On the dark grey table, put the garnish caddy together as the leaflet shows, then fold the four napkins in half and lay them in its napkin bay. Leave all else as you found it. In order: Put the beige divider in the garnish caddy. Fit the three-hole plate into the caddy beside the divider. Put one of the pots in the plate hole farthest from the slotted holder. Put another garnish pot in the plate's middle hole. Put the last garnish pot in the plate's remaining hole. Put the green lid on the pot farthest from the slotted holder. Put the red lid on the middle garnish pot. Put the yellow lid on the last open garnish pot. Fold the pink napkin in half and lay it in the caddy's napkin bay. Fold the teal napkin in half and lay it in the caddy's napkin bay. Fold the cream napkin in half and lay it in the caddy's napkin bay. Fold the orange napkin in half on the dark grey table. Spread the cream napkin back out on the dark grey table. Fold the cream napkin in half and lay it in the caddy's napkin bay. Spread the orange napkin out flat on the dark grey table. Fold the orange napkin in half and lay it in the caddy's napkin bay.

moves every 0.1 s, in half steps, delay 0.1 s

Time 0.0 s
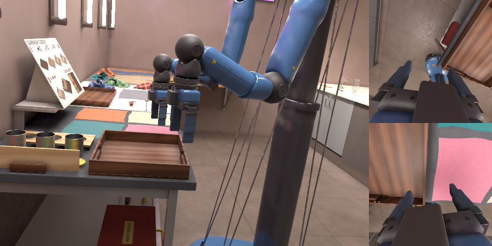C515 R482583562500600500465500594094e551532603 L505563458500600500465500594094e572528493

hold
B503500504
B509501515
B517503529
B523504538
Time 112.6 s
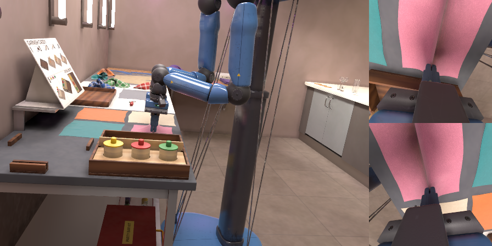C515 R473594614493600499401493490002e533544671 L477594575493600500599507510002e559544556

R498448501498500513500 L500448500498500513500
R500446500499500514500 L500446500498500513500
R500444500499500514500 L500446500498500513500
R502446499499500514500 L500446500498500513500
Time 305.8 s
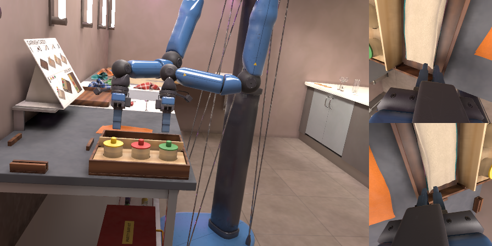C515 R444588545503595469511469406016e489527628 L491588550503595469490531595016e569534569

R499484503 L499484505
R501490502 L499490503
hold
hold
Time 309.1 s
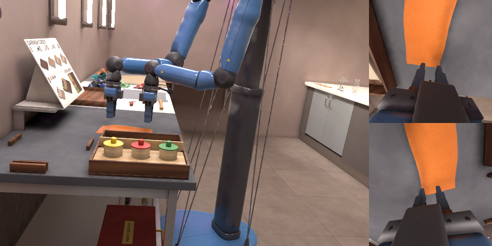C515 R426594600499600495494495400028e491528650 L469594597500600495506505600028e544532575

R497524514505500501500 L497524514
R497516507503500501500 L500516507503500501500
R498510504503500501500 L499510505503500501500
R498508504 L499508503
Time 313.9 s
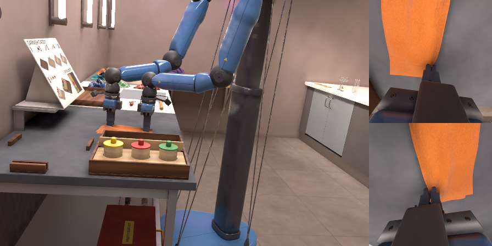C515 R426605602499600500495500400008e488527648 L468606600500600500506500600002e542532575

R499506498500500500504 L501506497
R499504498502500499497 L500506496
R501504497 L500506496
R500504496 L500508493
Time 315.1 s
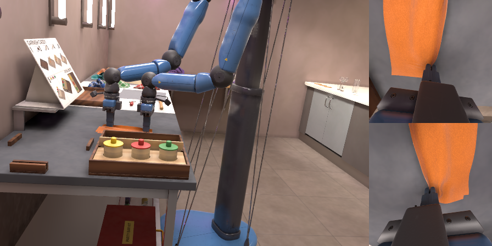C515 R425605601499600500494500400002e487526647 L467606599500600500506500600002e542532575

R499504491
hold
R500506496 L500508493
hold
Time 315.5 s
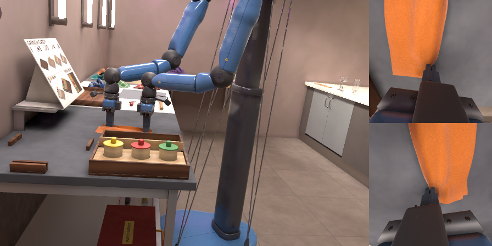C515 R425605600499600500494500400002e487526646 L467606598500600500506500600002e542532575

L501508495
hold
hold
R500502496500498500500 L502502492
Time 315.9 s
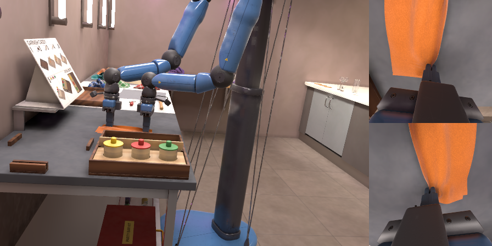C515 R425605600499600500494500400002e487526647 L467606598500600500506500600002e542532575

R500496493 L501496490497498499500
R501486490497498499500 L501488490
R500476488 L499478491497500499500
R501470490496500500500 L500470488496500500500
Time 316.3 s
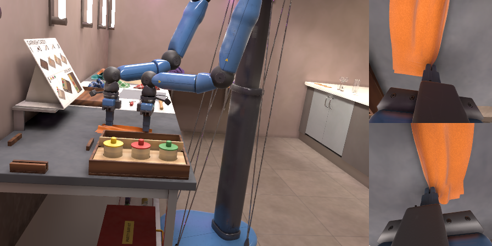C515 R425603598499600499496499400002e488526647 L468603596500600499505501600002e543532574

R502464487496500500500 L499464487496500500500
R501462486496500500500 L501462483496502500500
R498460482496502500500 L499460479496502500500
R497460480495504499500 L499460475493504500500
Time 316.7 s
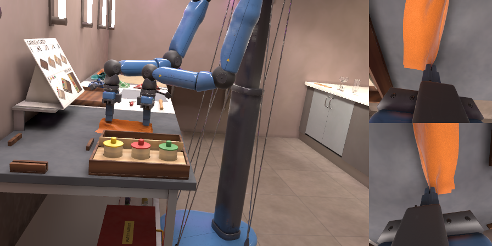C515 R425594595499600495495495400002e489526647 L467594592499600496506504600002e545532574

R497458480493506500500 L498458471493506500500
R497456480494508501500 L498458471495506499500
R497456480494508501500 L497458469493508500500
R499456479493508500500 L496456467491510501500
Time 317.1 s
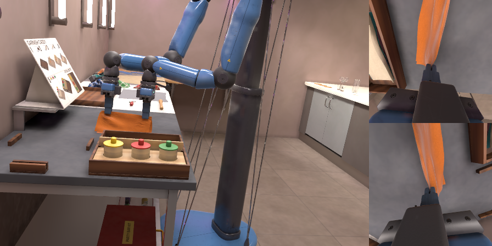C515 R425584591498599490490490401002e488526646 L467585585499600491511509599002e545532573

R499454479493510500500 L497454464493510500500
R498452482493514500500 L494452464492512502500
R499452487491516501500 L494450464490516504500
R501452495489518502500 L496450467489520502500
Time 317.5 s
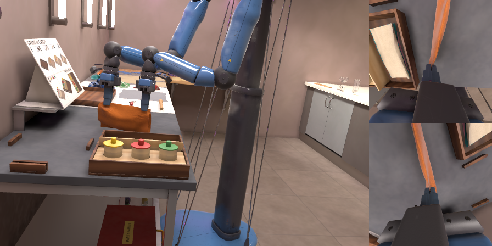C515 R424574587496599484480484403002e488526646 L466574577496599485521516597002e545532572

R503452501489520502500 L494452471489520502500
R504460502492518502500 L495462477489518502500
R501470502494514501500 L496470482492514502500
R501480502496510500500 L497480488494510501500
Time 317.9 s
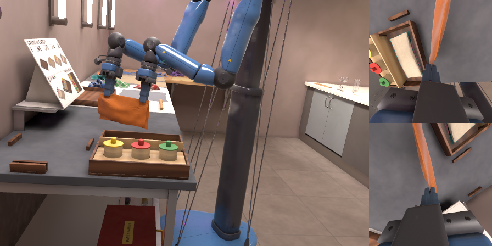C515 R425565587492597479467477408002e490527648 L465565572492597479533522592002e544532572

R500486500497506502500 L496486490496506500500
R500494500498504501500
hold
R500500500
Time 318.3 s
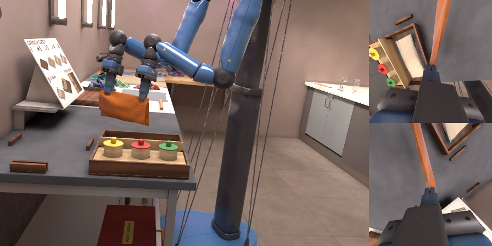C515 R425563587491597477464476410002e491527648 L464564571491597477536524590002e544532572

hold
hold
hold
hold
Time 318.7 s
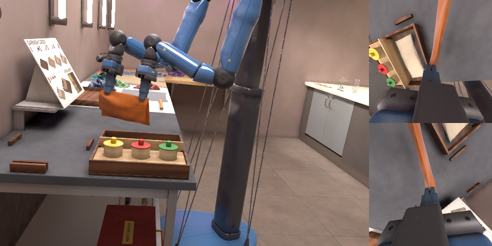C515 R425563587491597477464476410002e491527648 L464564571491597477536524590002e544532572

hold
hold
hold
hold
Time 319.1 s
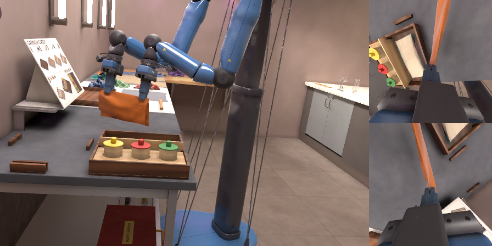C515 R425563587491597477465476410002e491527648 L464564571491597477536524590002e544532572

hold
hold
hold
hold
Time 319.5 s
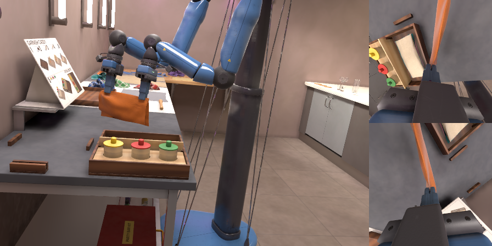C515 R425563587491597477465476410002e491527648 L464564571491597477536524590002e544532572

hold
hold
hold
hold
